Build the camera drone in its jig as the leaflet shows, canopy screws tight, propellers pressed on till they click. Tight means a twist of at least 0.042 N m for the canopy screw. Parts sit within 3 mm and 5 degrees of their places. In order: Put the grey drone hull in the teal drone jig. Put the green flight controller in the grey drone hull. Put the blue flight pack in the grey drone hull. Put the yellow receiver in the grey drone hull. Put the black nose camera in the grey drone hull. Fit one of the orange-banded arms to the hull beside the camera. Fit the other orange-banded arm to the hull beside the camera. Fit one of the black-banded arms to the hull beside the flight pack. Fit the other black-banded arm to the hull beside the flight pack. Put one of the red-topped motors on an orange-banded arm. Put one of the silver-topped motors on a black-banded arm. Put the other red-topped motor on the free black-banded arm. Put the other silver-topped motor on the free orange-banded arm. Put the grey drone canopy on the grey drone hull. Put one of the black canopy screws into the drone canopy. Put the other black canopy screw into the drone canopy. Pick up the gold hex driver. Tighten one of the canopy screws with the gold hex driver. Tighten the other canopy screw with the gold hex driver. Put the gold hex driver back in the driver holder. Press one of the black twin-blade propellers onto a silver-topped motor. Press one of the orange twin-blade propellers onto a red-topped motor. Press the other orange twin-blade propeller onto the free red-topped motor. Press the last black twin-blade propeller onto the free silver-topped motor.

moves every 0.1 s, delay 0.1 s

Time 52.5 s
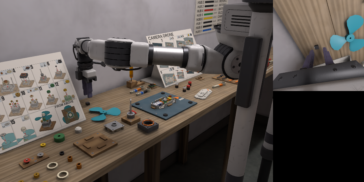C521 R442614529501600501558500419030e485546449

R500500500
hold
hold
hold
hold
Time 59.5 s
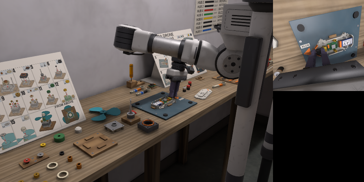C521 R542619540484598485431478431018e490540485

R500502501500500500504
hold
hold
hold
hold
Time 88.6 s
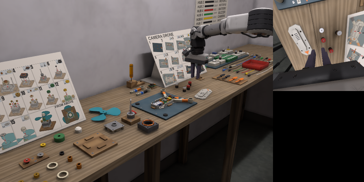C521 R578608581500600500428500569020e613528500

R546500534500525499500
R546499534500525500500
R546499534500525500500e484503525
R547500534500525499500
R546500534500525499500
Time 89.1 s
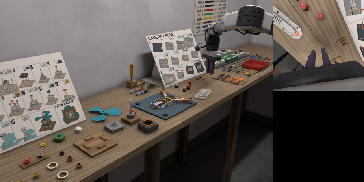C521 R602608598500600499466500594020e606527511

R546500534500525499500
R546500534501526500500
R545500534501526500500
R544499535500525500500
R545500536500525499500
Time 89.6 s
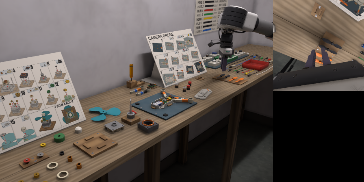C521 R626608616500600500512500599020e598527533

R545500536500526499500
R544500536500526499500
R543500537501526500500
R543500538501526500500
R543500538500526500500
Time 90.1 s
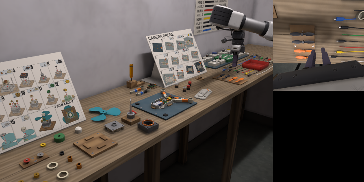C521 R649608635500600499555501583020e596529564

R543500538500526500500e516510560
R543501538501526500500
R543501538501526499500
R543500537500526499503
R543500537500526500500
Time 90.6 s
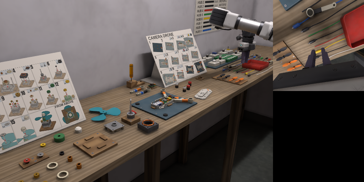C521 R671608654500600500587501549020e605533595

R543500538501526500500
R543500538501526500500
R543500538501525500500
R543501538500525499500
R543501538500526499500
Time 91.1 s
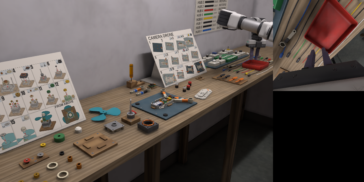C521 R694608674499600500600501504023e623537619

R543500538501526500500
R543500538501526500500
R543500538501526500500
R542500538501526499500
R543500539501526499500
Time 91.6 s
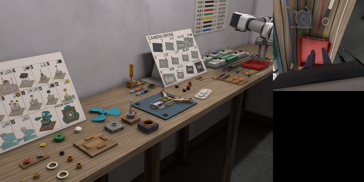C521 R717608693499600499591500458023e648542636

R542501539501526499500
R541504537501525500500
R537509533501522500500
R525515522501515500500
R511517512501507500500
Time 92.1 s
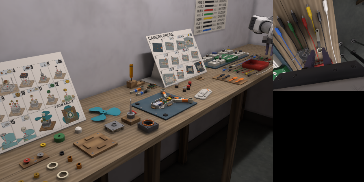C521 R738610712500600499563500423023e680548643

R501512505
hold
R499500500501500500500
R500500500
hold
